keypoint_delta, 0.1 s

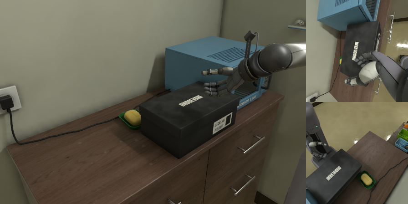R 158 297 701, -95 16 26, 28 82 49, 56, tips 13 5 105, 18 73 106, 3 74 105, -10 74 102. Camera 1375, 0 47 88, 100 1 0

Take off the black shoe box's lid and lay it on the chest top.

R506509480505518540521525514t500500500i500500500m500500500r500500500
